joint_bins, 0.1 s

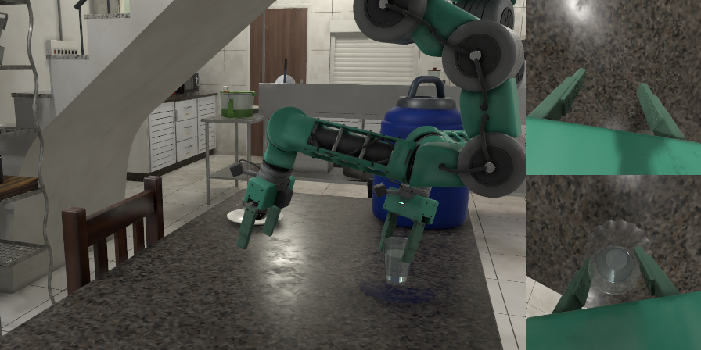R joints -83 -49 23 121 147 93 -9, 57 50 874, 13 28 -95, 90 -43 0, 67. L joints 6 -60 36 123 150 97 -30, 277 264 925, 31 3 -95, 10 -100 0, 88. Torso joints 394. Base. Camera -381 1086 1283, 60 -77 -21, -79 -62 1

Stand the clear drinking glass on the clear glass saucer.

128 129 127 127 129 126 129 141 128 128 128 128 128 128 128 216 128 128 128 128
